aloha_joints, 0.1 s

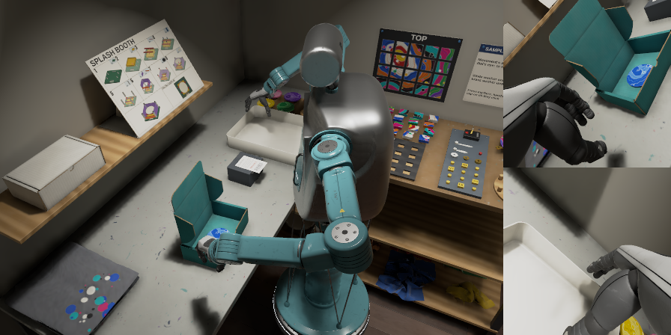R joints 64 105 -92 123 38 -39 71, 336 -503 124, 0 0 -100, 93 -37 0, 96, tips 15 -12 123, 21 105 125, 4 106 126. L joints 77 100 -89 113 116 -39 -44, 371 419 183, 7 -6 -100, -76 64 -9, 36, tips 15 -21 124, 21 -72 125, 4 -72 125. Torso joints 388. Base. Camera 134 1107 1129, 12 -76 -64, -99 -11 -5
[1.348, 1.751, -1.562, 1.972, 2.020, -0.677, -0.773, 0.38, 0.015, -0.021, 0.124, 0.021, -0.072, 0.125, 0.004, -0.072, 0.125, 1.110, 1.837, -1.597, 2.155, 0.656, -0.672, 1.242, 1.00, 0.015, -0.012, 0.123, 0.021, 0.105, 0.125, 0.004, 0.106, 0.126, 0.388, 0.000, 0.000, 0.000]

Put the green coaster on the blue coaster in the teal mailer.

[1.347, 1.751, -1.561, 1.972, 2.019, -0.677, -0.771, 0.38, 0.015, -0.021, 0.124, 0.021, -0.073, 0.126, 0.004, -0.072, 0.125, 1.102, 1.932, -1.651, 2.092, 0.630, -0.643, 1.372, 1.00, 0.015, -0.012, 0.123, 0.021, 0.106, 0.124, 0.004, 0.107, 0.125, 0.388, 0.000, 0.000, 0.000]
